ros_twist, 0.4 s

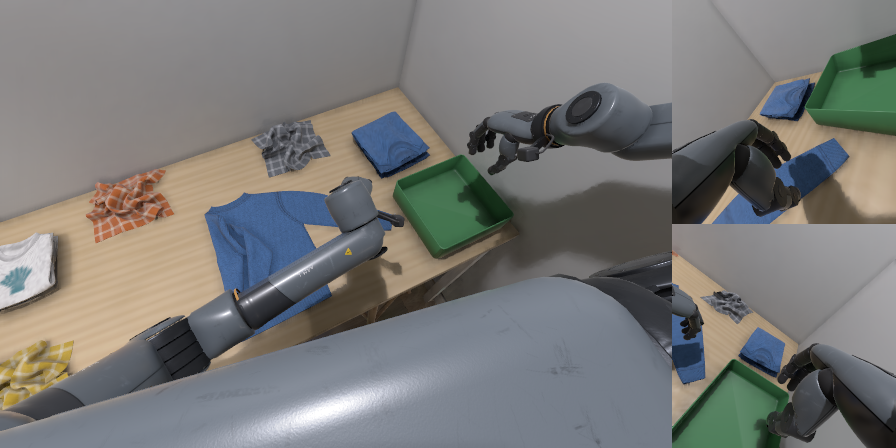R 424 -418 246, 0 -1 -100, 100 9 0, 40, tips 17 19 123, 26 75 125, 6 75 124, -15 75 121. L 451 -166 100, -1 1 -100, -92 40 1, 36, tips 17 -21 124, 26 -73 125, 6 -73 125, -15 -73 121. Base. Camera 112 -16 740, 44 -12 -89, -26 -96 0

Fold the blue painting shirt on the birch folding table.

right_twist: {linear: {x: 0.000, y: 0.000, z: 0.000}, angular: {x: 0.00, y: 0.00, z: 0.00}}
right_gripper: {position: 0.040}
right_thumb: {thumb_x: 0.000, thumb_y: 0.000, thumb_z: 0.000}
right_index: {index_x: 0.000, index_y: 0.000, index_z: 0.000}
right_middle: {middle_x: 0.000, middle_y: 0.000, middle_z: 0.000}
right_ring: {ring_x: 0.000, ring_y: 0.000, ring_z: 0.000}
left_twist: {linear: {x: 0.006, y: -0.132, z: -0.108}, angular: {x: 0.00, y: 0.00, z: 0.00}}
left_gripper: {position: 0.036}
left_thumb: {thumb_x: 0.000, thumb_y: 0.000, thumb_z: 0.000}
left_index: {index_x: 0.000, index_y: 0.000, index_z: 0.000}
left_middle: {middle_x: 0.000, middle_y: 0.000, middle_z: 0.000}
left_ring: {ring_x: 0.000, ring_y: 0.000, ring_z: 0.000}
cmd_vel: {linear: {x: 0.000, y: 0.000}, angular: {z: 0.000}}
